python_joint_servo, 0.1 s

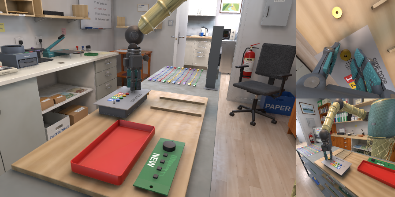R joints 108 6 32 75 134 47 159, 871 -36 89, 0 0 -100, -88 48 0, 38. Torso joints 743. Camera 235 671 367, 57 -74 -34, -78 -62 3
arm.servo_j([1.893, 0.110, 0.561, 1.307, 2.334, 0.826, 2.779])
arm.gripper.move(0.038)
torso.move(0.743)

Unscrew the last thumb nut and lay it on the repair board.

arm.servo_j([1.892, 0.109, 0.559, 1.305, 2.338, 0.828, 2.792])
